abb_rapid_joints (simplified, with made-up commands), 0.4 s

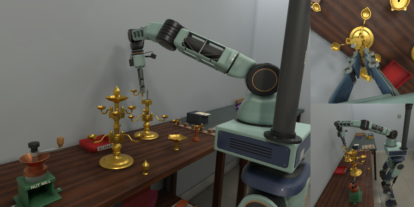R joints -25 64 -72 53 50 93 103, 650 -45 274, -8 -14 -99, -79 61 -2, 11. Torso joints 398. Base. Camera -216 786 413, 67 -72 -18, -73 -68 3
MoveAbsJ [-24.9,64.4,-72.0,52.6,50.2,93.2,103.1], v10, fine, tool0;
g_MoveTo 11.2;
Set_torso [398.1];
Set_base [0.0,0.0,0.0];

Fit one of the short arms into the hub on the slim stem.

MoveAbsJ [-22.3,65.7,-70.1,51.8,51.6,91.5,102.2], v80, fine, tool0;
g_MoveTo 0.0;
Set_base [0.1,0.0,0.0];
